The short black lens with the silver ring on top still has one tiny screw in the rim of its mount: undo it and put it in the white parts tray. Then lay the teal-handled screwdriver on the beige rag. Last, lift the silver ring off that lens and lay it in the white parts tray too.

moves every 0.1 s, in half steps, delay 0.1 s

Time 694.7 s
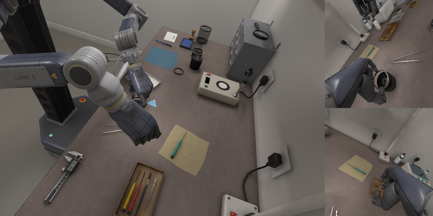C548 R505606319507599514588500453013t517528606i518567608m507544574r490541566l478539559e400573320 L498631372501600499441502581032t515485611i516421612m506456568r490459560l479460555e486591472

Lt497521511i499478510m500500505r500501503l500500502
Lt499520506i501483504m500500505r500502503l500500503
Lt502514501i501493501r500501503
Lt502506499i501497499l500500502
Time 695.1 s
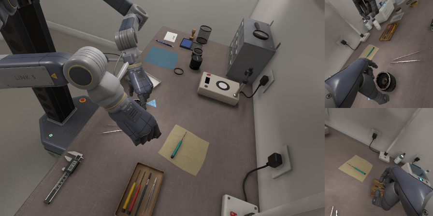C548 R505606319507599514588500453013t517528606i518567608m507544574r490541566l478539559e400573320 L498631372501600499441502581067t514508624i515396624m506457573r490461564l479460557e486591472

Lt500503499
Lr500499501l500501501
hold
Ll500501501
hold
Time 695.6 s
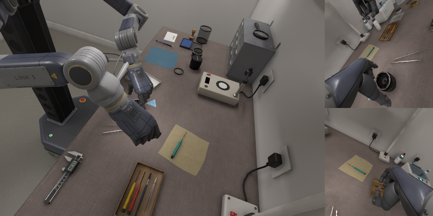C548 R505606319507599514588500453013t517528606i518567608m507544574r490541566l478539559e400573320 L498631372501600499441502581070t515513623i515398625m506456574r490460566l478461560e486591472

Lt500486502i500508501
Lt500483502i500511501
Lt500485501
Lt500497500i500503498
Lt500497500i500499499
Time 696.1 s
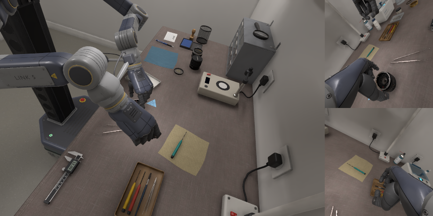C548 R505606319507599514588500453013t517528606i518567608m507544574r490541566l478539559e400573320 L498631372501600499441502581047t515496625i515410626m506456574r490460566l478461560e486591472

Li500502499
Lt500497500i500503500
Lt500486499i500514500m500500498r500500498l501499498
Lt500498500i500505500m499500500r499500500l501500500
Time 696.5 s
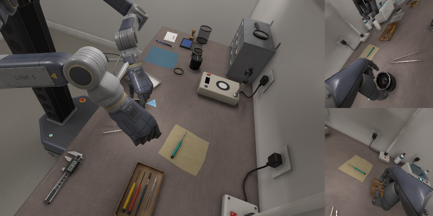C548 R505606319507599514588500453013t517528606i518567608m507544574r490541566l478539559e400573320 L498631372501600499441502581040t515491625i515415626m506456574r490460565l479461559e486591472

Lt500503500i500497500m500500501
Lr500500501l500500501
hold
hold
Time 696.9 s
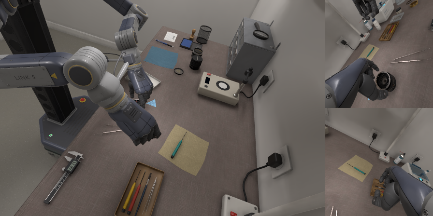C548 R505606319507599514588500453013t517528606i518567608m507544574r490541566l478539559e400573320 L498631372501600499441502581044t515493625i515413626m506456574r490460566l479461560e486591472

hold
L499502503
L499512503
L499518503
L497518503
L496514501
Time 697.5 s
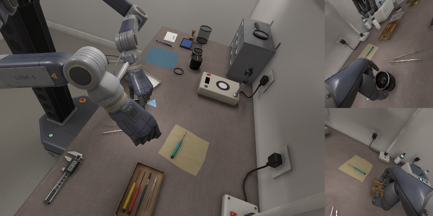C548 R505606319507599514588500453013t517528606i518567608m507544574r490541566l478539559e400573320 L498634372501600499441501581044t515493625i515413626m506456575r490460566l479461560e485592472

L499510503
L499504503
hold
hold
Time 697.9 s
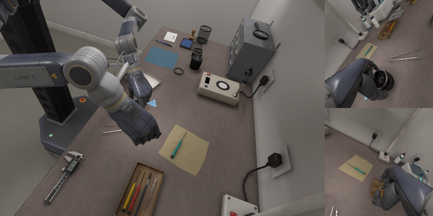C548 R505606319507599514588500453013t517528606i518567608m507544574r490541566l478539559e400573320 L498636372501600499441502581044t515493625i515413626m506456575r490460566l479461560e485593473

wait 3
L499494503
L500492500
L500490500
L499490503
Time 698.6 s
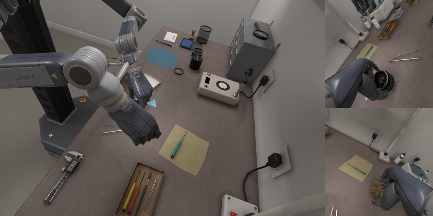C548 R505606319507599514588500453013t517528606i518567608m507544574r490541566l478539559e400573320 L498635371501600499441501581044t515493625i515413626m506456575r490460566l479461560e485593472

L499492503
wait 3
L499498503
Lt500497500i500503500
Lt500496500i500504500
Li500504500
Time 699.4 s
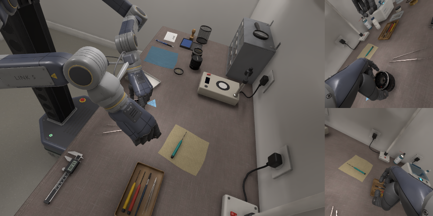C548 R505606319507599514588500453013t517528606i518567608m507544574r490541566l478539559e400573320 L498634371501600499441501581042t515492625i515414626m506456575r490460566l479461560e485592472

Lt500497500i500504500
Li500504500
Lt500502500i499500500
Lt500497500i500503500m500500499r500500499l500500499
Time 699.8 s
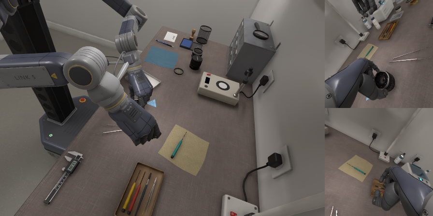C548 R505606319507599514588500453013t517528606i518567608m507544574r490541566l478539559e400573320 L498634371501600499441502581037t515490625i515418626m506456575r490460566l479461560e485592472

Lt500496500i500504500m500500497r500500497l500500497
Lt500494499i501506499
Lt500494499i500506499m500500497r500500497l501500497
Lt500494499m500500497r500500497
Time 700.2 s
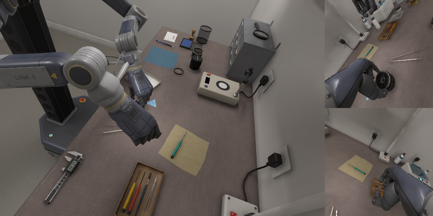C548 R505606319507599514588500453013t517528606i518567608m507544574r490541566l478539559e400573320 L498634371501600499441502581034t515488624i515421625m506456572r490460563l479461557e485592472

Lt500494500i500506500m500500497l500499498
Lt500494500m500500497r500499498l500499498
Li501506500m500500497
hold
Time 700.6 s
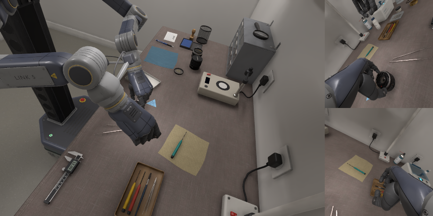C548 R504606319507599514588500453013t517528606i518567608m507544574r490541566l478539559e400573320 L498634371501600499441502581032t515486624i515422625m506456568r490459560l479460554e486592472

hold
L499502503t500493499i500506499r499499499
hold
L499500503t500496500i500502500m500500502r500500501l500500501
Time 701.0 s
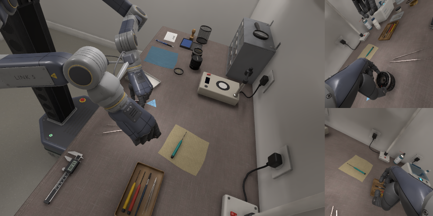C548 R504606319507599514588500453013t517528606i518567608m507544574r490541566l478539559e400573320 L498633371501600499441502581027t515483624i515426625m506456566r490459559l479460554e486592472

L499496503t500501500i500498500m500500505r500501504l501501503e504492499
L499488503t500503501i500496501m500500506l501502503e506488498
L499484503501500502500t500504500i500495500m500500506r500500504l500502503
L498488501i500497500r500500502l500500502
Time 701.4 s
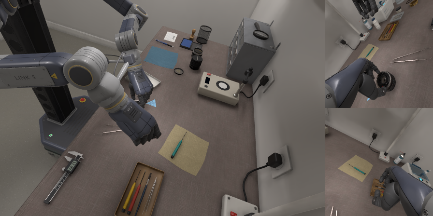C548 R505606319507599514588500453013t517528606i518567608m507544574r490541566l478539559e400573320 L498631371500600499441501581031t515485624i515422626m506457573r490460563l479462557e486590472

Lt500501500r500500502
L499498503r500500502l500500501
Ll500500501
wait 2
Lt500501500i500499500
Lt500506501i500492501
Lt500515501i500483501
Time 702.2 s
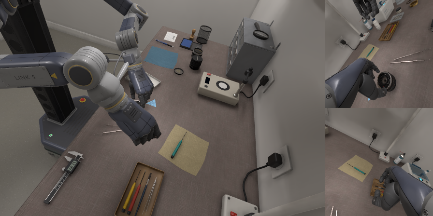C548 R505606319507599514588500453013t517528606i518567608m507544574r490541566l478539559e400573320 L498631371500600499441501581033t515486624i515420625m506457575r490460566l478461559e487590472

Lt500522499i500480499
Lt501519498i501483497
hold
Li500496499
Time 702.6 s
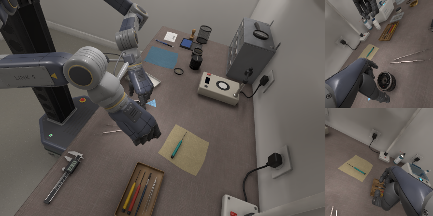C548 R505606319507599514588500453013t517528606i518567608m507544574r490541566l478539559e400573320 L498631371500600499441501581069t515510624i515396624m506457575r490460566l478461559e487590472

hold
hold
Lt500493501i500512502
Lt500485501
Lt500486499i500512500
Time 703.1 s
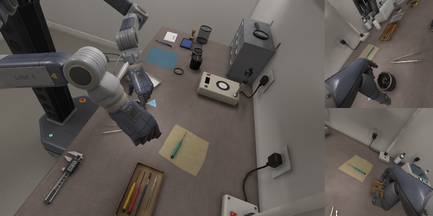C548 R505606319507599514588500453013t517528606i518567608m507544574r490541566l478539559e400573320 L498631371500600499441501581058t516504624i515405626m506457575r490460566l478461559e487590472

Lt500489494i500509494
Lt500490499i500511500m500500499r500500499
Lt500501501i500501497m499500500r500501500
Lt499500497i500499497
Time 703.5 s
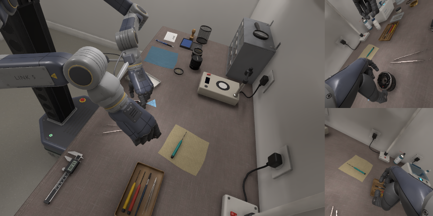C548 R505606319507599514588500453013t517528606i518567608m507544574r490541566l478539559e400573320 L498631371500600499441501581041t516492623i515416624m506457574r490460566l478461559e487590472

Lt500491501i501509499m500500499r500500499l500500499
Lt500502500i500499498m501500500r500499500l501500500
Lt500499499i500500499
Lt499504496i499495498r500500501l500500501
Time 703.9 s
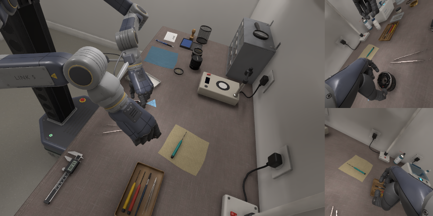C548 R505606319507599514588500453013t517528606i518567608m507544574r490541566l478539559e400573320 L498631371500600499441501581040t516491622i515416620m507457574r490460566l479461559e487590472

hold
Lt499502498
Li500499500
hold
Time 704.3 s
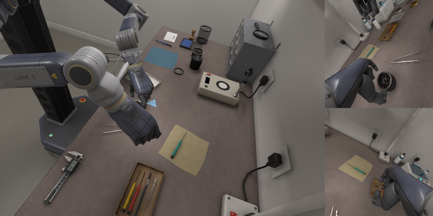C548 R505606319507599514588500453013t517528606i518567608m507544574r490541566l478539559e400573320 L498631371500600499441501581042t514492619i515414619m507457574r490460566l478461560e487590472

hold
hold
Lt501500500
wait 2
L498510501
L496520501
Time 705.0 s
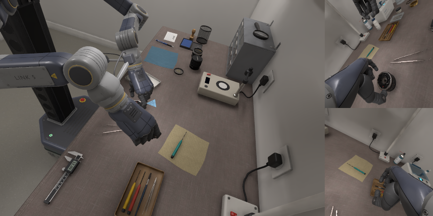C548 R505606319507599514588500453013t517528606i518567608m507544574r490541566l478539559e400573320 L498632371500600499441501581042t515492619i515414620m507457574r490460566l478461560e486590472

L496522501
L498518501
L499514503
L499510503
